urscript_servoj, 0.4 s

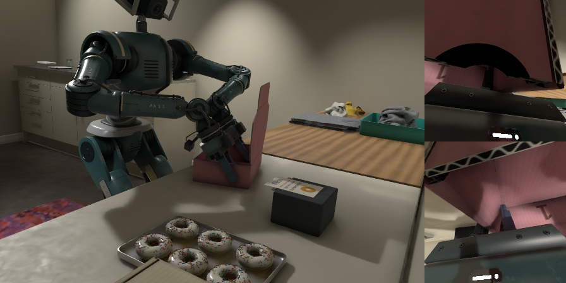R joints 60 52 -70 94 56 -57 30, 586 -252 831, 54 15 -83, -26 97 1, 25. L joints 81 2 -104 85 43 -84 106, 529 -29 825, 62 16 -77, -25 97 0, 9. Torso joints 346. Base. Camera 982 -1088 1157, -48 84 -24, 86 50 5
servoj([1.0554, 0.9013, -1.2302, 1.6410, 0.9817, -0.9883, 0.5258]) # right
rq_move(197) # right
servoj([1.4056, 0.0416, -1.8161, 1.4799, 0.7428, -1.4710, 1.8583]) # left
rq_move(234) # left
set_torso([0.346])
set_base([0.000, 0.000, 0.0000])

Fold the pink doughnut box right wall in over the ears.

servoj([1.0636, 0.8984, -1.2321, 1.6298, 1.0004, -1.0017, 0.5016]) # right
rq_move(212) # right
servoj([1.4014, 0.0337, -1.8359, 1.4833, 0.7070, -1.4717, 1.8817]) # left
rq_move(240) # left
set_base([0.000, 0.000, 0.0002])
